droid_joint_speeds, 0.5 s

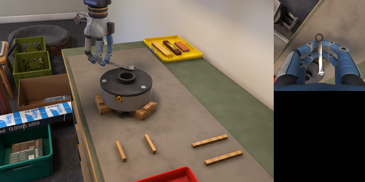R joints -37 27 93 0 61 -10, 771 344 112, -1 0 -100, 69 73 -1, 7, tips 18 -10 146, 18 13 145, -18 13 146, -18 -9 146. Torso joints 293. Base. Camera 617 -377 483, 31 77 -56, 94 -35 4

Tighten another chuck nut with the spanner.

[-0.01, 0.14, -0.24, 0.00, 0.09, 0.58, 1.00, 0.000, 0.000, 0.000, 0.000, 0.000, 0.000, 0.000, 0.000, 0.000, 0.000, 0.000, 0.000, 0.000, 0.000, 0.000, 0.000]
